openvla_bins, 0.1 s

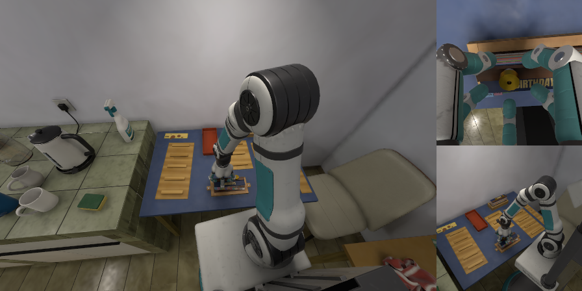R 20 177 840, 0 64 77, 59 62 -51, 58, tips 0 -37 146, 35 -12 146, 22 30 147, -21 30 146, -35 -11 146. Base. Camera 844, 0 -64 -77

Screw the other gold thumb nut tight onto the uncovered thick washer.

130 122 121 128 128 128 93 128 128 128 128 128 128 128 128 128 128 128 128 128 128 128 128 128 128
